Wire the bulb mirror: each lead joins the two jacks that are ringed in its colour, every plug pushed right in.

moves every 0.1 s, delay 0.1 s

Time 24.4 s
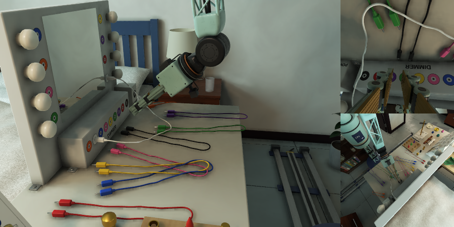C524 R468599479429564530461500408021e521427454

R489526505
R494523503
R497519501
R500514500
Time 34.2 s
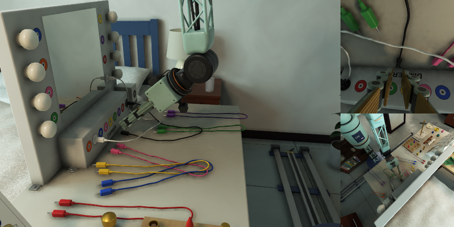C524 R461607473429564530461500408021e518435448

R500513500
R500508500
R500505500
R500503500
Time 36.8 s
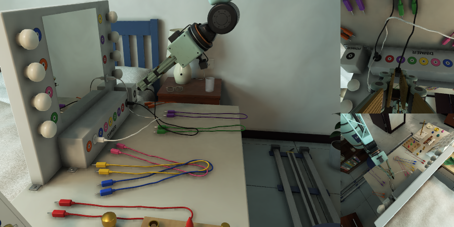C524 R478574491427565523470500404012e536401472

R510500552500496501500
R509500548500497500500
R508500543500497500500
R506500531
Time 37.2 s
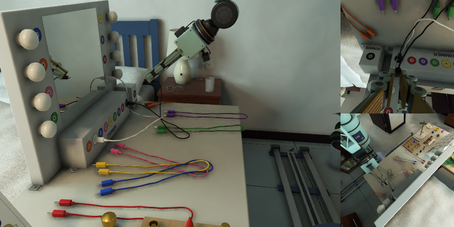C524 R482574512426564519476500403012e544402496

R503500518500499500500
R501500508
hold
hold
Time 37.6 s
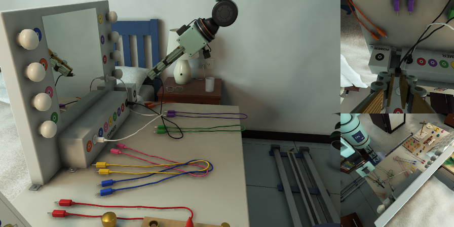C524 R483574517425564518477500403012e546402502

hold
R501501507
R501503516500499500500
R499511528500497500500
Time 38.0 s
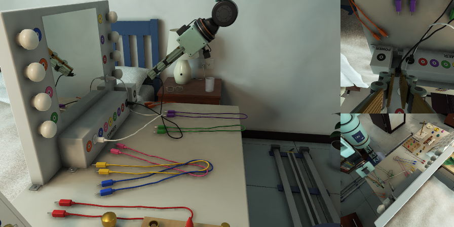C524 R483575520426564518477500403012e547402504

R496521535500497500500
R490532534499497500500
R485538527
R485536518500499500500
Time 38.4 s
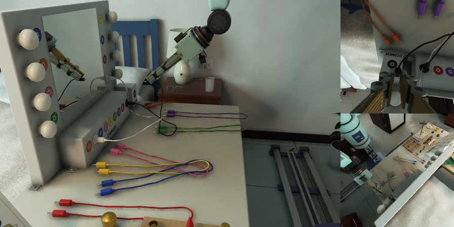C524 R479587534425565514481499402012e548415518

R486530510
R488522505
R490516502
R495509501
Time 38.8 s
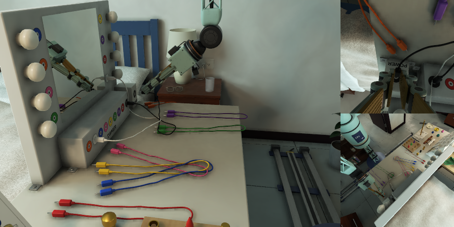C524 R474598537425564514482500402012e545426521

hold
hold
hold
hold
R498500500
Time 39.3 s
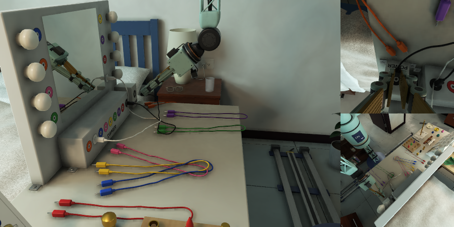C524 R473599537425565514481500402012e544426521

R495499500
R494499501
R495499501
R495500501
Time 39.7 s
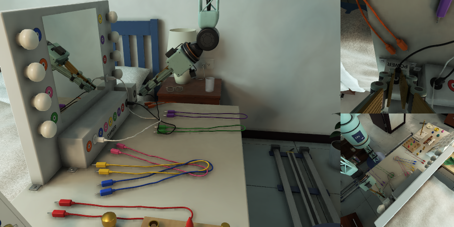C524 R471598537425565514481500402012e544426520

R495500501
R495500501
R495499501
R495500501
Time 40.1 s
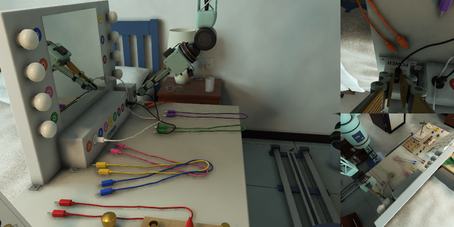C524 R469598538425565514481500402012e543426519

R494500501
R493500501
R493500501
R492500501
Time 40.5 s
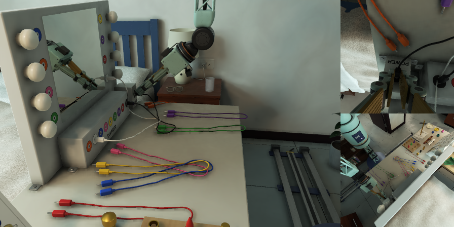C524 R468598538426565514481500402012e543426518

R490500502
R489500502
R490500502501500502500
R489500502
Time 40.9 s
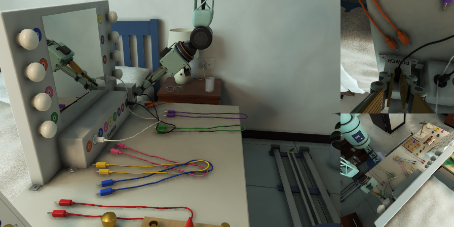C524 R467598538426566514481500402012e543426518

hold
hold
R495500501
R499500500500500502510
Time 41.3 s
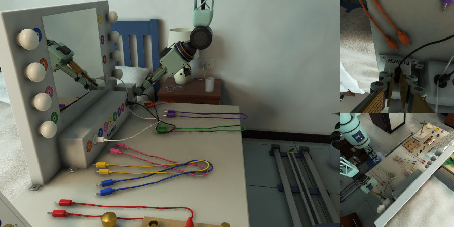C524 R467598538426566514481500402012e543426518

R500499499500500502509
hold
hold
R501500500
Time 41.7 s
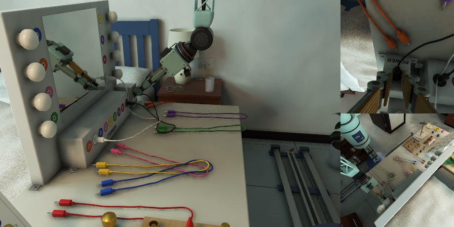C524 R466598538425564515481500402021e542427518

R505496500
R510491498
R518484496
R524478494
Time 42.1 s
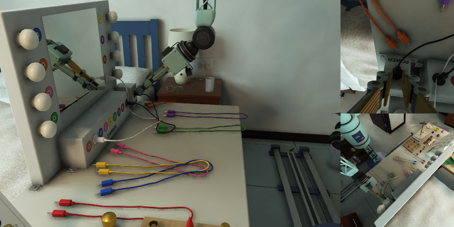C524 R471594537425564515481500402021e545422519

R530473489
R531472483500502500500
R522477473500503500500
R511486464500503500500
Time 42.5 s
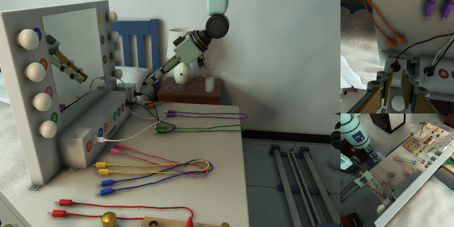C524 R483584531425564517479500402021e548411515

R500494456500504500500
R493499449500505500500
R490500446500505499500
R490501447500505499500
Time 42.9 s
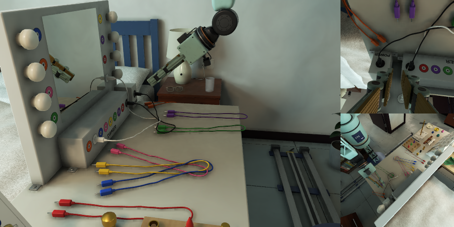C524 R482581509426564521472500404021e539409493

R490500447500506500500
R489501448500506500500
R490500448501506500500
R491500448501506500500
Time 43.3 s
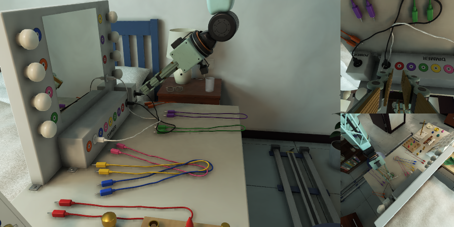C524 R478581489428564526465500406021e530409464

R490501447500505500500
R490501448500505500500
R490505449500505500500
R489511450500504499500
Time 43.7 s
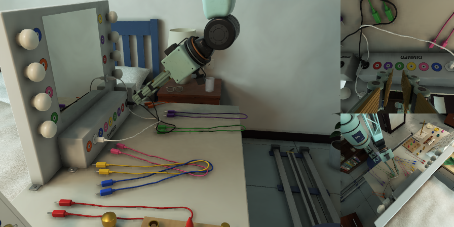C524 R474581466430564532458499409021e528410435

R489516456500503500500
R490518463500503500500
R492515474
R496510485
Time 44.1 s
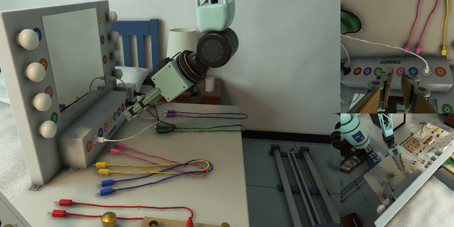C524 R468589447432564536453500412021e526417416

R499505495500500500500
hold
hold
hold
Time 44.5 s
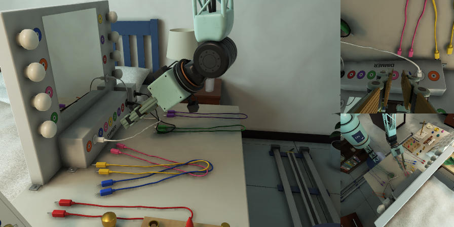C524 R468590445432564537453500412021e526418414

R496504502
R491509505499499499500
R483518509499499498500
R479524512499499498500
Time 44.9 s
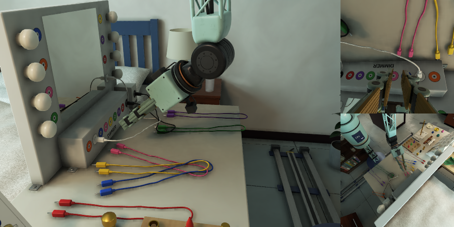C524 R465593447433565536453500412021e524422418

R484527509499499498500
R493527505
R499524500
R503522499
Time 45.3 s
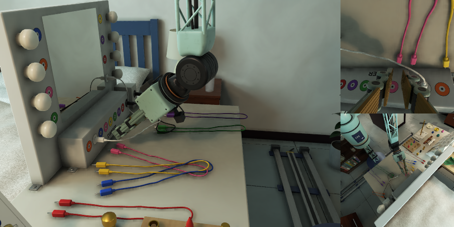C524 R460607450434567535454501411021e520432421

R504514498
R503509499
R501506500
R501503500499500500500
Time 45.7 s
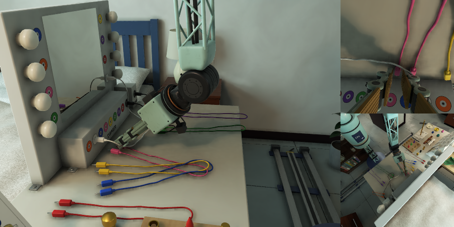C524 R461611449434566535454501411021e518437420

hold
R500500500
hold
R500500500500500500479
hold
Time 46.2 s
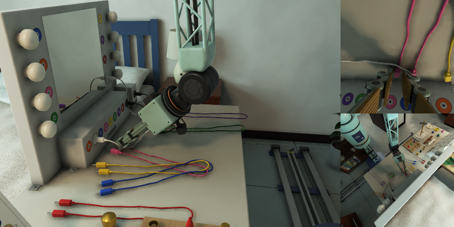C524 R461611449434567534454500411021e518437421

hold
hold
hold
hold
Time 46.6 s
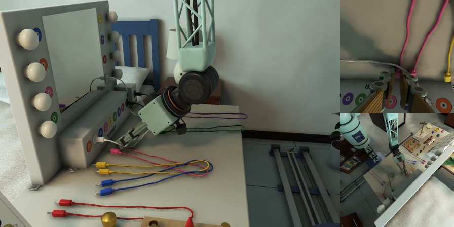C524 R461611449434567534454500411012e518437421

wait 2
R501493499
R502485499
R503475500
R504469502
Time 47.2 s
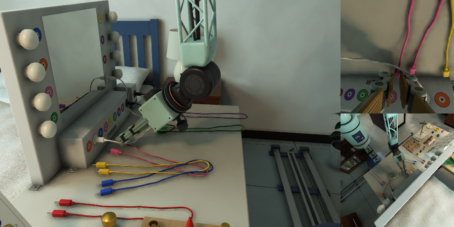C524 R462605449433566534454500411012e520431421

R504472504501496500500
R502480507501491500500
R500486511500486501500
R500488512500483502500
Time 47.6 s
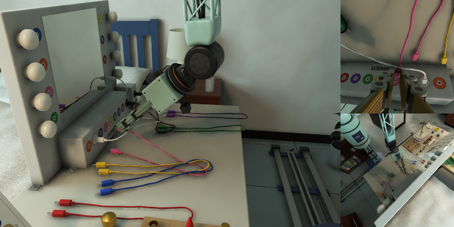C524 R463595452430566527465501406012e523421429

R499491510500484502500
R498497508500488501500
R494504507499494501500
R491511507499497501500
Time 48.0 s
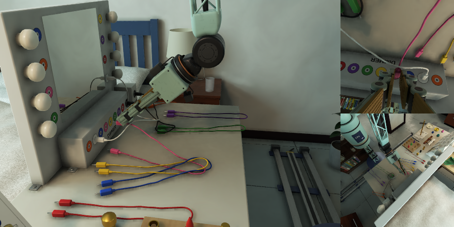C524 R462593456426565515481501402012e523420443

R490515505
R492513503
R496507501
hold
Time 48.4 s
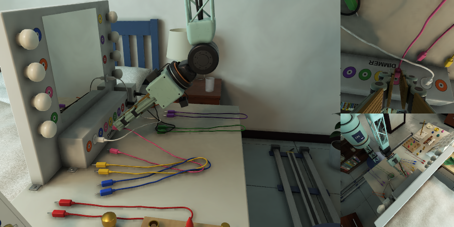C524 R458599457425565514482500402012e521426446

hold
hold
R500501500
hold
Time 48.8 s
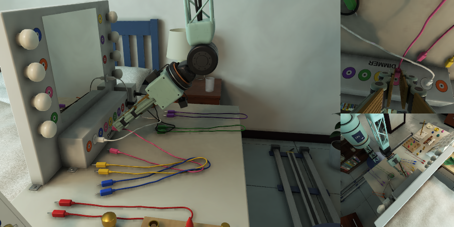C524 R458599457425565514482500402012e521426446

R500501500
hold
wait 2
R499500501
R497499501
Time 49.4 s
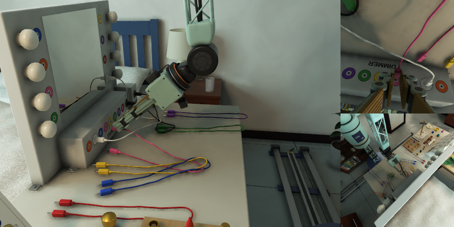C524 R458599457425565514482500402012e521426446

R495499501
R494499501
R494499501
R495499501
